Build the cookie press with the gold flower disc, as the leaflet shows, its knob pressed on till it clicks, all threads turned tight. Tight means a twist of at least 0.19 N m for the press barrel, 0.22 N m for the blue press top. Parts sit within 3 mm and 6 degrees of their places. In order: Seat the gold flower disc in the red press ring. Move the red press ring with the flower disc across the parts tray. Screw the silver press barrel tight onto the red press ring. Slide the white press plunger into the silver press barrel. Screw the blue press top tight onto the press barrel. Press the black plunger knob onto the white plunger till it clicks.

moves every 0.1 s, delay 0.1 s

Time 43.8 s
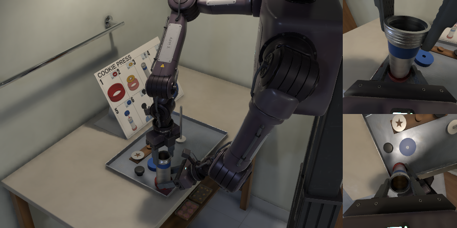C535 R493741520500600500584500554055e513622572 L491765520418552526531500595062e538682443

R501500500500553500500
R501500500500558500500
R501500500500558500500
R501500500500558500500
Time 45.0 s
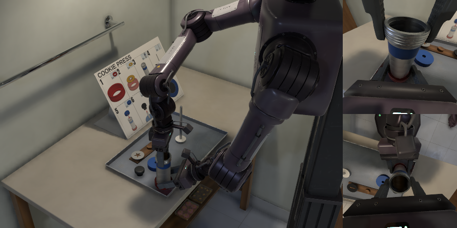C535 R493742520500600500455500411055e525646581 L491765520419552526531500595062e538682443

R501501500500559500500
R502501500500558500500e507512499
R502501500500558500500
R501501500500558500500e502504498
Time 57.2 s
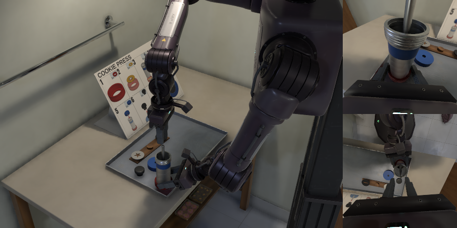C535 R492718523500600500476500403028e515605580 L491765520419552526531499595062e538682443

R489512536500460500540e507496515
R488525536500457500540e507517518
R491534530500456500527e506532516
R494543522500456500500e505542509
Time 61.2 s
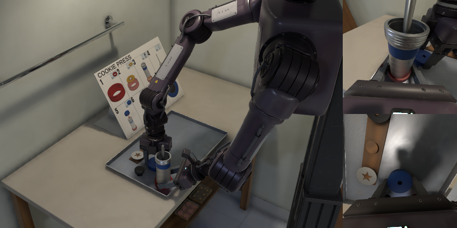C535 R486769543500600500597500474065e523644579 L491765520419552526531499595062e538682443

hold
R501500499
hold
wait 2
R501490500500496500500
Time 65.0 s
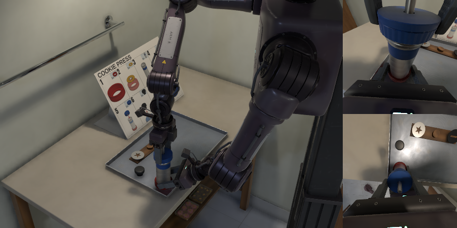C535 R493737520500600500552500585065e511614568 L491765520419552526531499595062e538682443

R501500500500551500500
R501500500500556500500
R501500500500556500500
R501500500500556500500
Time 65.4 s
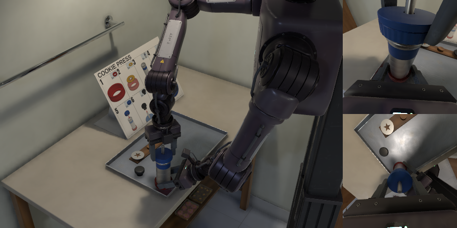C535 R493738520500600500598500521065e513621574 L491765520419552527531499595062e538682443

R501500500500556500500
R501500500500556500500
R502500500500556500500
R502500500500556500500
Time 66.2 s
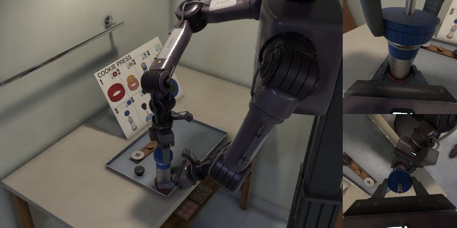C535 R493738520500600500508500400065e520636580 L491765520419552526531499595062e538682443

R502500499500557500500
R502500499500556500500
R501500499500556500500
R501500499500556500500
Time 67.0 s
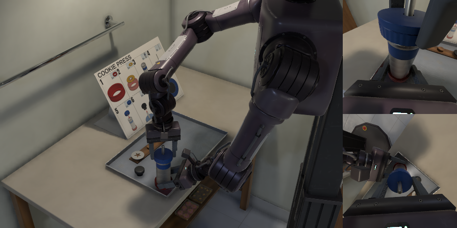C535 R493738520500600500400500505065e525645582 L491765520419552527531499595062e538682443

R501500499500557500500e499499499
R501500499500557500500e499500499
R501500499500556500500e499499499
R501500499500556500500e501502499
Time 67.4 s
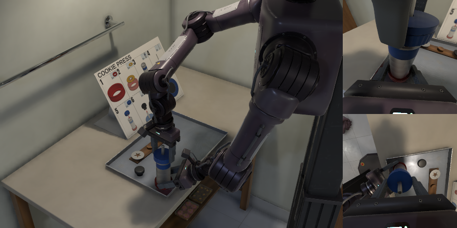C535 R493738520500600500439500579065e525645582 L491765520419552527531499595062e538682443

R501500499500556500500e500501499
R501500499500557500500
R501500499500555500500
R501499500500546500500e505509499
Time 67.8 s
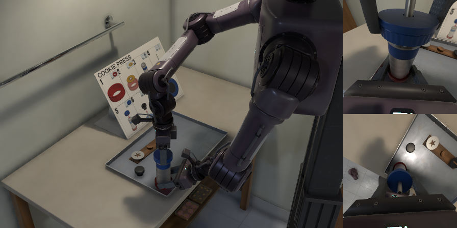C535 R493738520500600500518500598065e526649582 L491765520419552527531499595062e538682443

R501499500500536500500
R500499499500526500500e510516497
R500499499500518500500e520530492
R501499500500510500500e517525493
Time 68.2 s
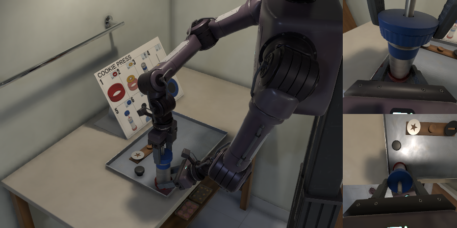C535 R493738520500600500557500582065e532656580 L491765520419552527531499595062e538682443

hold
hold
hold
R501500500501500500512
hold
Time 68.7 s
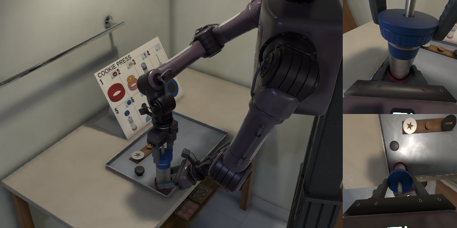C535 R493738520500600500560500580065e533659580 L491765520419552526531500595062e538682443

hold
hold
hold
hold
R501499499500493500500e495494501
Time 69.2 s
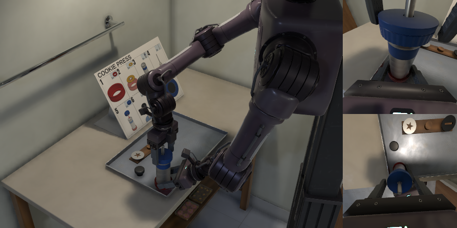C535 R493738520500600500560500580077e533659580 L491765520419552526531500595062e538682443

R501499499500481500500e487483504
R501499500500467500500e484477505
R501499500500453500500e483473504
R501499499500444500500
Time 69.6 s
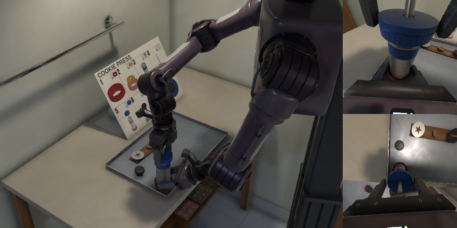C535 R493738520500600500526500596077e527650582 L491765520419552526530499595062e538682443

R501499499500442500500e488482499
R501499500500442499500
R500499500500442500500
R501499500500442500500
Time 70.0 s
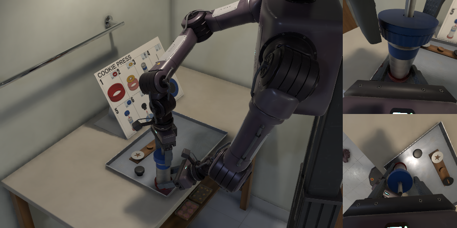C535 R493738520500600500442500582077e523643581 L491765520419552526530499595062e538682443

R502499500500442500500e491483497
R501499499500442500500
R501499499500442500500
R501499499500442500500
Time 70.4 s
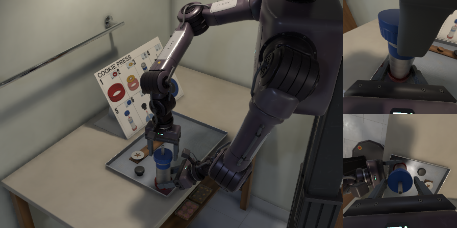C535 R493738520500600500400500507077e519636580 L491765520418552526530500595062e538682443

R501499500500441500500
R501499500500442500500
R501499500500442500500
R501499499500441500500
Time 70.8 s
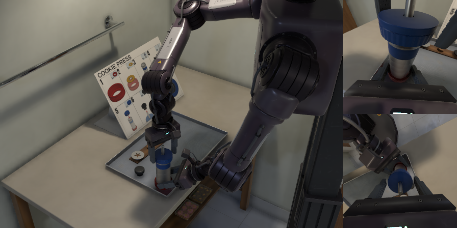C535 R493738520500600500431500427077e516629578 L491765520419552526530499595062e538682443

R501499499500441500500
R501499500500442500500e492481488
R501499500500442500500
R501499500500442500500e498493497
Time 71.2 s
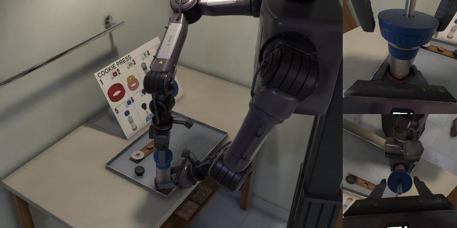C535 R493738520500600500513500401077e513621573 L491765520419552526530499595062e538682443

R501499500500442500500e500500500
R501500500500442500500e500502499
R501499499499441500500e500500500
R501500500500442500500e500500500
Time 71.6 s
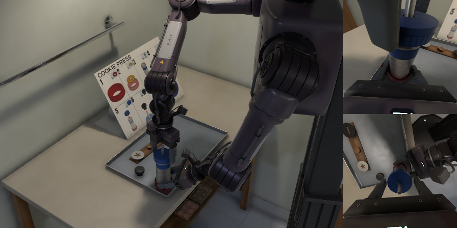C535 R493738520500600500585500448077e513621573 L491765520419552526530500595062e538682443

R501499500500442500500e501502502
R501499500500442500500e500501500
R501499500500442500500e499497498
R501499499500448500500
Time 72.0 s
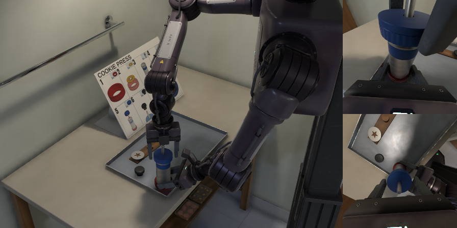C535 R493738520500600500594500533077e513621573 L491765520419552526531499595062e538682443

R501500500500460500500
R500499500500475500486
R501499499500489500500
hold
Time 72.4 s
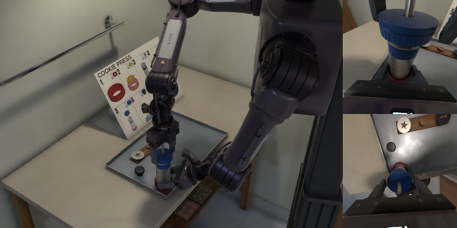C535 R493738520500600500566500575077e512617571 L491765520419552526530499595062e538682443

hold
hold
hold
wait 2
R501500500500513500500
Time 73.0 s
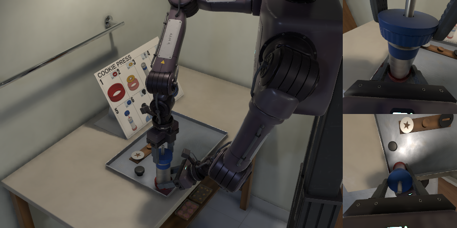C535 R493738520500600500565500576065e512617571 L491765520419552526531499595062e538682443

R501500500500527500500
R501500500500541500500
R501500500500553500500
R501500501500558500500
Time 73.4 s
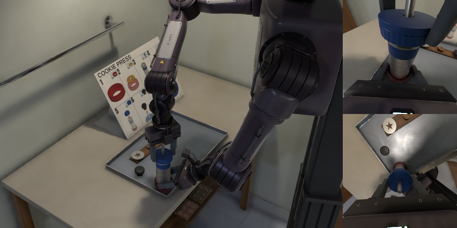C535 R493738519500600500596500527065e514623575 L491765520419552526531500595062e538682443

R501500501500558500500
R501500500500558500500
R502500500500559500500
R502500500500559500500
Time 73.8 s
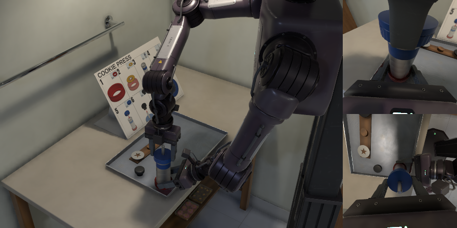C535 R493738520500600500582500442065e517631579 L491765520418551526531500595062e538682443

R502500500500558500500
R502500500500558499500
R502500500500558499500
R502500499500558500500
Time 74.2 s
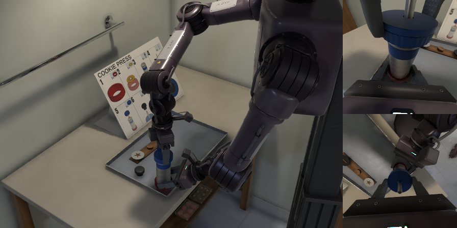C535 R493738520500600500507500400065e521639581 L491765520418551526531500595062e538682444

R502500499500559500500
R502501499500559500500
R501501499500559500500
R501501499500558500500e502505498
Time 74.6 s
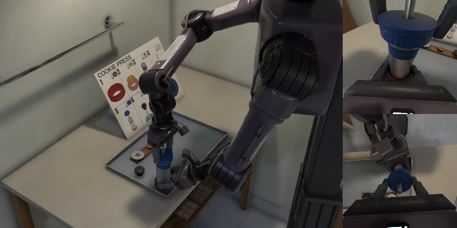C535 R493738520500600500427500432065e525646582 L491765520418551527531499595062e538682443

R502501499500558500500e500501498
R502501499500558500500e499500498
R501501499500559500500e499501498
R501501499500559500500e499501498
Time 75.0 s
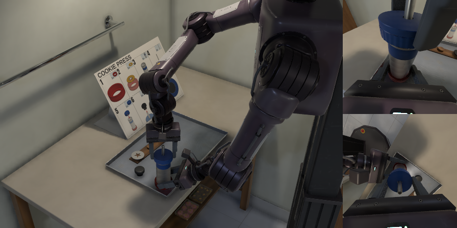C535 R493738520500600500401500514065e525646582 L491765520419552526531499595062e538682443

R501501498500558500500e499500499
R501501499500558500500e500501499
R501501499500559500500e499499499
R501501499500559501500
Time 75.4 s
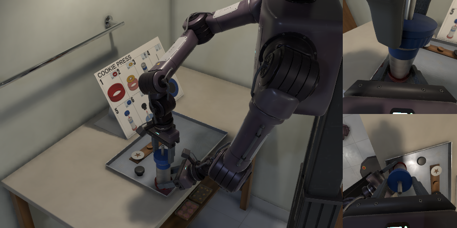C535 R493738520500600500448500586065e525646582 L491765520419552526531499595062e538682443

R500501499500557501500e505509499
R500501499500551500500
R500501500500544500500
R500501500500536501500
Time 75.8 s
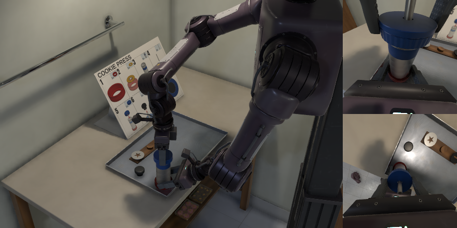C535 R493739520500600500523500597065e528651581 L491765520419552527531499595062e538682443

R500501500500530501497
R501500499500525500500
R501500499500520500500e512519495
R501500500500512500500e514520495
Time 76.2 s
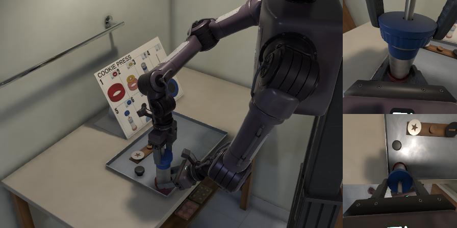C535 R493739520500600500556500583066e531656580 L491765520419552528532499595062e538682443

hold
hold
hold
hold
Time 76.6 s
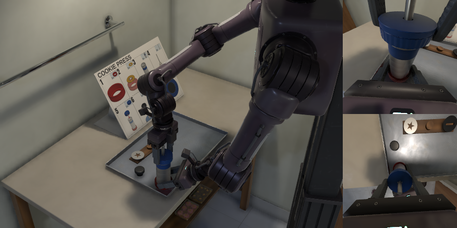C535 R493739520500600500558500581066e533658580 L491765520419552528532500595062e538682443

hold
R501500500500502500513
hold
hold
hold
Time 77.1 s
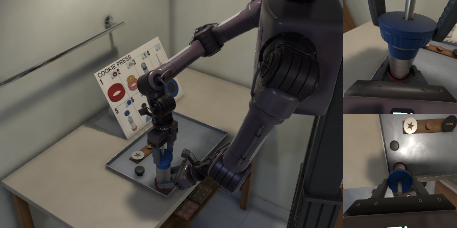C535 R493739520500600500559500581079e533658580 L491765520419552527531499595062e538682443

hold
hold
R500496499500497501500
R500490499500490501500e492489502
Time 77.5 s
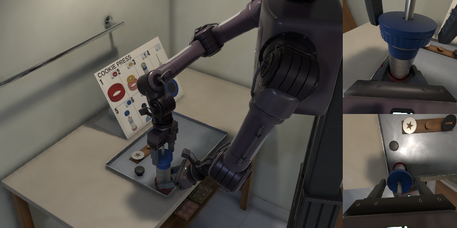C535 R493738520500600500558500581079e533658580 L491765520419552526531499595062e538682443

R500481500500481500500e483475506
R499471500500471500500e476461508
R493471504500468500477e476455507
R481480511501471499500e480458503
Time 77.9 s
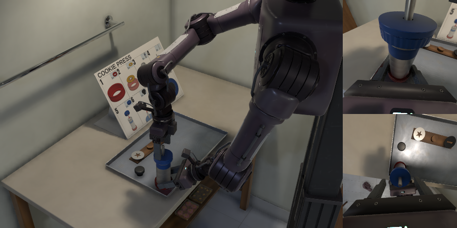C535 R491728520499600500524500597079e524643584 L491765520419552526531499595062e538682443

R472496516501476499500e485469498
R468514517500481500500e490484494
R469531516499483500500e494500488
R472544514500483501500e497514481
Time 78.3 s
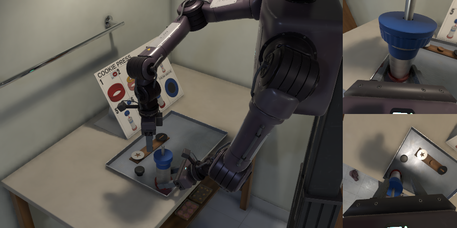C535 R478733528501600500492500600056e519635581 L491765520419552526531499595062e538682443

R479548512500484501500e499521477
R487544508500486501500
R493534504500489501500
R498523501500492500500
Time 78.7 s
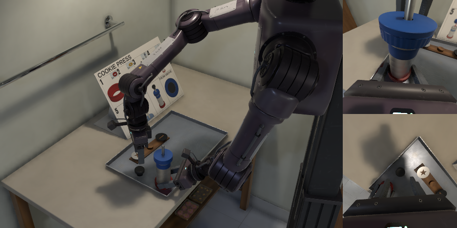C535 R471752532500600500471500596056e519643572 L491765520419552526531499595062e538682443

R500513500500495500500
R501505499
hold
hold
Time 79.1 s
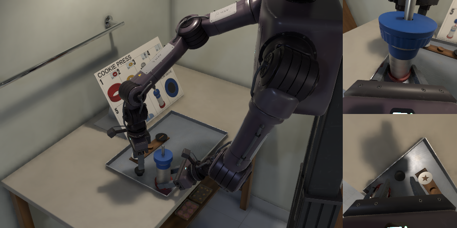C535 R470756532500600500467500594056e519645570 L491765520419552526531499595062e538682443

R502505500
R502511500
R502517500
R501520500
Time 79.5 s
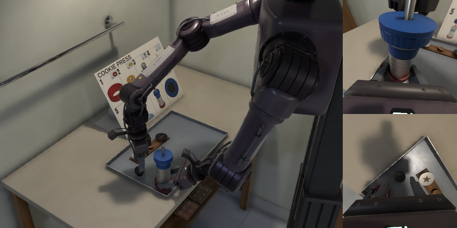C535 R471760532500600500467500594056e520647567 L491765520419552526531499595062e538682443

R501518499
R501513499
R501507500
hold
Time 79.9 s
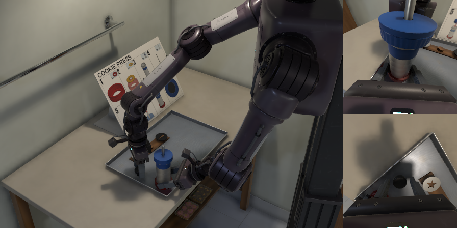C535 R471767532500600500467500594056e521651562 L491765520419552526531499595062e538682443

hold
R502499499500500501460
R501499500500500501460
R501499500500501500460
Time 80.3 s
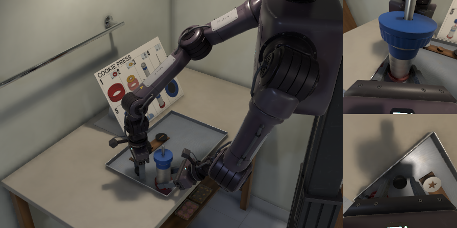C535 R471767532500600500467500594056e521651562 L491765520419552526531499595062e538682443

hold
hold
R501499500501500500460
R501499500501499500490
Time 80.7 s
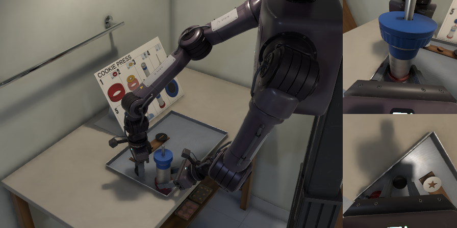C535 R471767532500600500468500595036e521651562 L491765520419552526531499595062e538682443

R501499500500499500490
R501499500500500500490
hold
hold
hold
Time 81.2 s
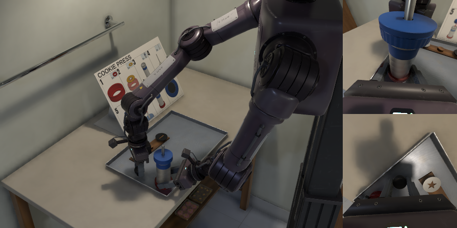C535 R471767532500600500467500594036e521651561 L491765520419552526531499595062e538682443

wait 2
R502491500
R502479500
R502461500e494478526
R503446498499499500500e492470531
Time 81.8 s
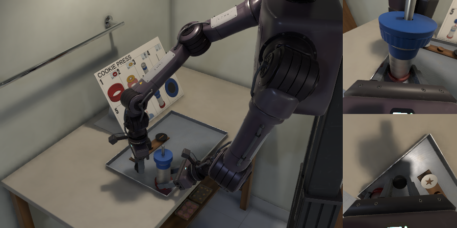C535 R471758532500600500467499594036e520646569 L491765520419552526531499595062e538682443

R506440497e495469529
R510441495e497473523
R514448493501499500500
R518458491
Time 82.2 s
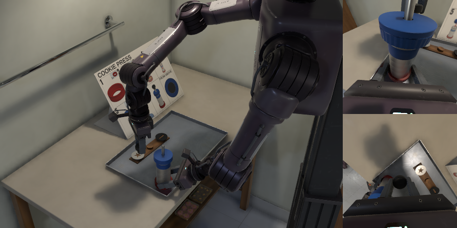C535 R475733530499600500466500594036e519634581 L491765520419552526531499595062e538682443

R522467488500499499500e499485508
R527475485500498499500e497482504
R533481481e495480500
R537486479500499500500e495484497
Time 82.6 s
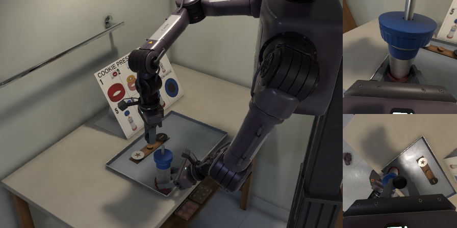C535 R486722524499600500464499593036e518626584 L491765520419552526531499595062e538682443

R527493485500499499500
R512499494
hold
R501500499
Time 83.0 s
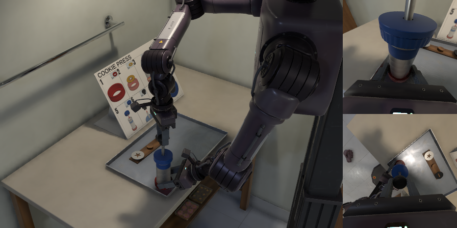C535 R493720520500600500463500593036e517625583 L491765520419552526531499595062e538682443

hold
hold
R501502500
R501505501
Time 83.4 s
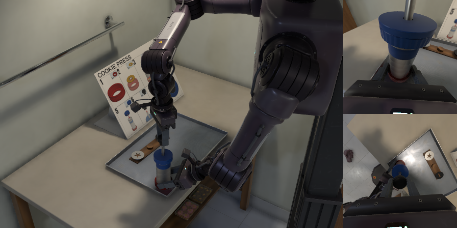C535 R493721520500600500463500593036e517625583 L491765520419552526531499595062e538682443

R501507500
R501507500
hold
hold
